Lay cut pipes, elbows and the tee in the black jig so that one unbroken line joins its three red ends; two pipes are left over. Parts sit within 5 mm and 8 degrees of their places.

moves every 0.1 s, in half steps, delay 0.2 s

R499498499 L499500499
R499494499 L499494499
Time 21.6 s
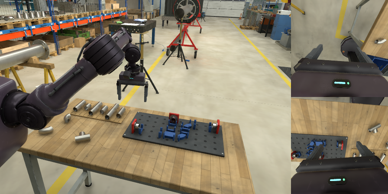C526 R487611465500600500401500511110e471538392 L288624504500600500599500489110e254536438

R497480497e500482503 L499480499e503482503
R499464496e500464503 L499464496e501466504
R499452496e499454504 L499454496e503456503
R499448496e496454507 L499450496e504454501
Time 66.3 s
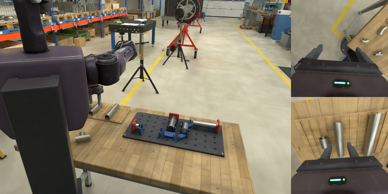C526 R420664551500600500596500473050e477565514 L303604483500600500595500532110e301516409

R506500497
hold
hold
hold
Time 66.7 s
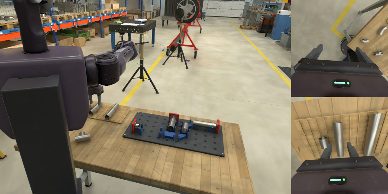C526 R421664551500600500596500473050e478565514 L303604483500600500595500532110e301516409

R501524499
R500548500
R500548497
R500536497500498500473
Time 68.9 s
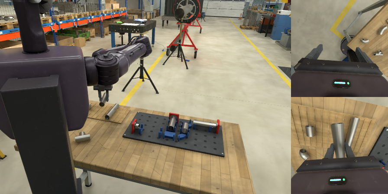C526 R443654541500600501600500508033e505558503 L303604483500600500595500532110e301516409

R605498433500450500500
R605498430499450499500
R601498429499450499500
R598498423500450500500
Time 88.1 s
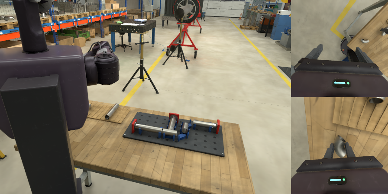C526 R382665523500600500600500503036e449563514 L303604483500600500595500532110e301516409

R606456494500518500500e600474505
R627486493500520500500e619492498
R632494494499522499500e617496488
R632500491499522499500e620500477
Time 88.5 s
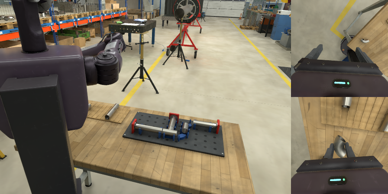C526 R402653522500600501600500492036e470556514 L303604483500600500595500532110e301516409

R629500491500520500500e615502466
R629498491500522500500e612504454
R629498491499522499500e612506443
R629500491499522499500e605514433
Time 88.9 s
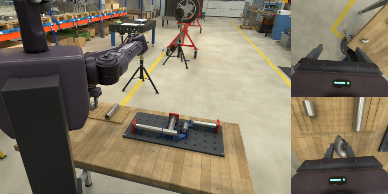C526 R431653521500600500597500475036e498556507 L303604483500600500595500532110e301516409

R630500490500522500500e604518418
R629498488500522500500
R629498488500520500500
R629498488500522497500
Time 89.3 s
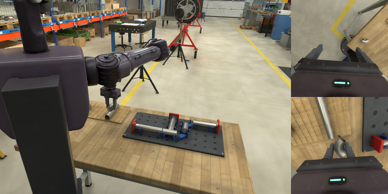C526 R459654519499600500591500459036e521560488 L303604483500600500595500532110e301516409

R627500487500522497500
R626498488500522500500
R626498486500522500500e532520407
R626500486501522499500e521500421
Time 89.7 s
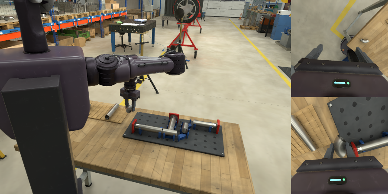C526 R487654517499600500583500445036e535569464 L303604483500600500595500532110e301516409

R629500486500522497500e515484432
R629498486500522497500e509470446 Le501500504
R626496486500522500500e502458459
R625496484500522500500e500454472
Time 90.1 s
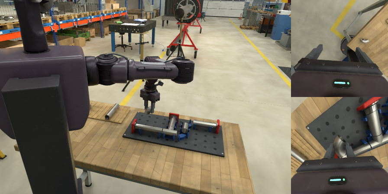C526 R516654514500600500573500431036e538566447 L304604483500600500595500532110e301516410

R626496483501520499500e497460486
R626498483501520499500
R623498483501522499500
R616502484501520499500
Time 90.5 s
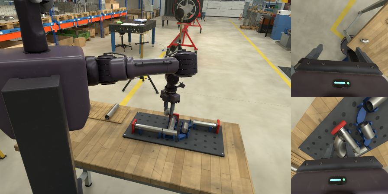C526 R544654511499600500561500421036e538558442 L303604483500600500595500532110e301516410

R602508484500518497500
R565520489499512499500
R527530493
R506520497
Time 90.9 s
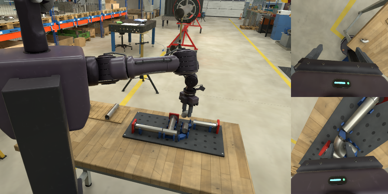C526 R565656508500600499550500413036e538558445 L304604483500600500595500532110e301516410

R500504497501500499500
hold
hold
hold
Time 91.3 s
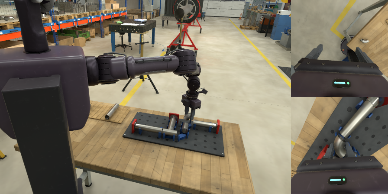C526 R566659508500600500550500413036e538558446 L303604484500600500595500532110e301516410

hold
R496498499
R494498497
R494496497
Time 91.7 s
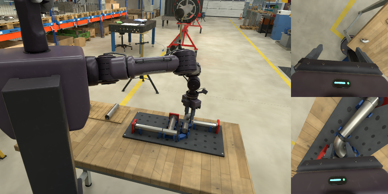C526 R566660508500600500550500413036e538558447 L304604484500600500595500532110e301516410

hold
hold
hold
R499508496
R499520496
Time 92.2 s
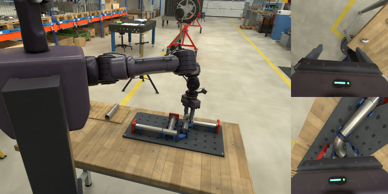C526 R566659508500600500550500413036e538558446 L303604483500600500595500532110e301516410

R499530496
R500534494
R501532493
R501526493500500500510
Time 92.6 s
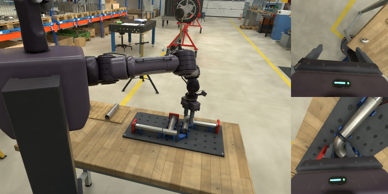C526 R566665507500600500550500413036e538559449 L303604483500600500595500532110e301516410

R500514494
R500504497
R499498499
hold
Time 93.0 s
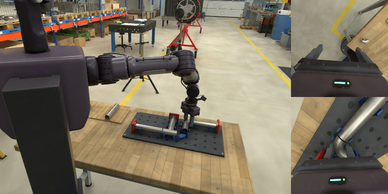C526 R566670507500600499550499413036e538560450 L304604484500600500595500532110e301516410

hold
hold
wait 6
R499470496e502500487
R494442497e503496472
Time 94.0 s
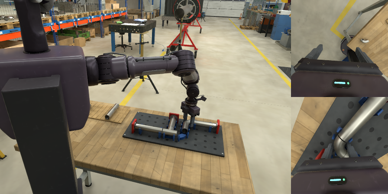C526 R566670507500600499550499413046e538560450 L303604483500600500595500532110e301516410

R469424503
R439424509500500500510
R409450516500502500500
R387482522
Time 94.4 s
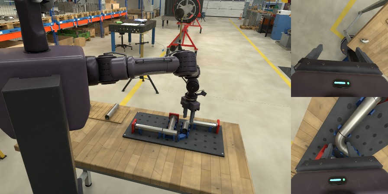C526 R562657507500600500550500413046e538558443 L304604483500600500595500532110e301516410

R377498523500502500500e498498518
R375500521500504500500
R375500519
R375498519
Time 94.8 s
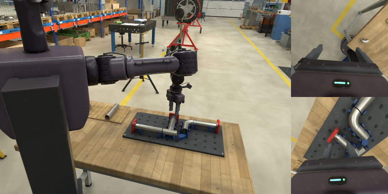C526 R537653512501600500548500412056e538558444 L303604484500600500595500532110e301516410

R375498513499502501500
R374498512
R374500509501502501500
R375500507501504501500
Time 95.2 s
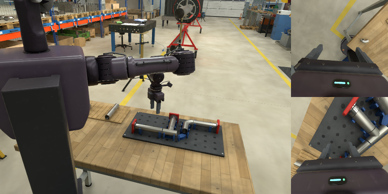C526 R510653516500600499547499411056e537561455 L303604483500600500595500532110e301516410

R377498503
R374498500500502500500
R374500495500502500500
R376498490500504500500e447524594
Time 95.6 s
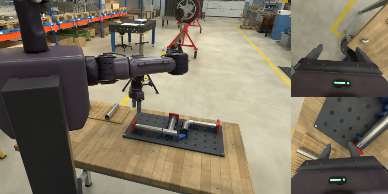C526 R483653518500600500545500411056e532567471 L303604483500600500595500532110e301516410

R377498486e434516596
R377496486500502500500e423506595
R376500479499502501500e411492593
R376498476e402468588
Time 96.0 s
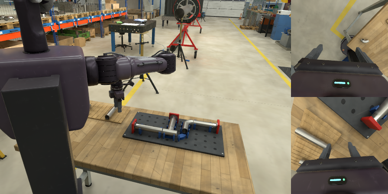C526 R455653516501600500543500410056e518571491 L303604484500600500595500532110e301516409

R379498473500504500500e390456580
R380498469e375444570
R380498466e365440554
R383498464501502501500e365456537
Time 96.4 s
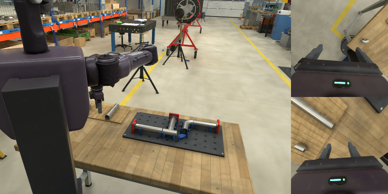C526 R428653511501600500541499409056e494562509 L303604484500600500595500532110e301516409

R383498461500504503500e370466521
R383498458e370486510
R384498456500502500500e376504502
R384500454500502500500e376514490
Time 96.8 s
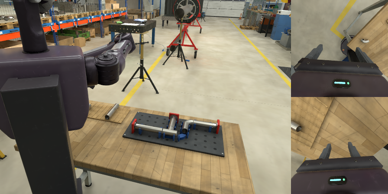C526 R402653504500600500539500408056e465554514 L303604483500600500595500532110e301516409

R384500454e383512481
R390504454500502503500e389498469
R411530461e400504464
R435552474
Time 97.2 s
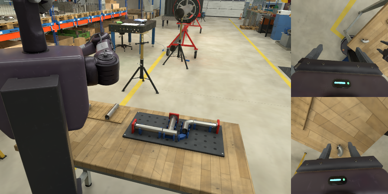C526 R376654494501600500538499407056e438556510 L303604483500600500595500532110e301516409

R468556484
R492544494
R503524500
hold
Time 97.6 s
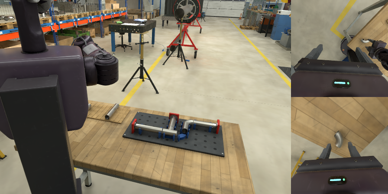C526 R363664489501600500537500407056e427562506 L303604483500600500595500532110e301516409

hold
R501498499500502500500
hold
R504500499500500500500
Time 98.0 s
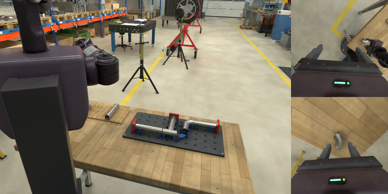C526 R363666489500600500537500407056e427562506 L303604483500600500595500532110e301516409

R504504499
R504524499
R503544500
R503546500
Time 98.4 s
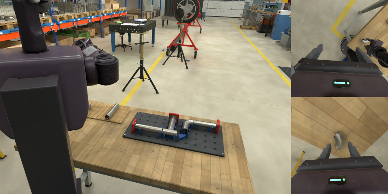C526 R363667489500600500537500407056e427564505 L303604483500600500595500532110e301516409

R501536499500500500467
R503522497
hold
R503500500
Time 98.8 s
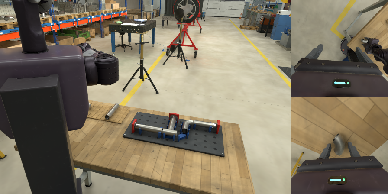C526 R363677489501600499537499407056e425569504 L303604483500600500595500532110e301516409

hold
hold
hold
hold
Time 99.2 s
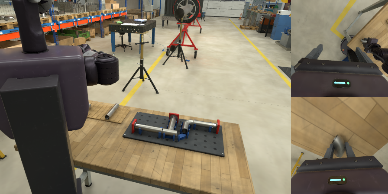C526 R363677489500600500537499407036e425569505 L303604483500600500595500532110e301516409

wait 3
R506500500
hold
R506500500
hold
R504500499
hold
R504480499
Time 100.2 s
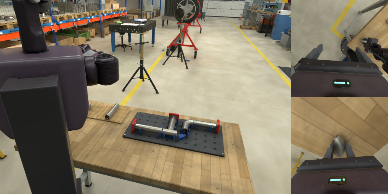C526 R364677489500600500537500407036e425569505 L303604483500600500595500532110e301516409

R504454499
R506420500e513446507
R513396502
R542408517
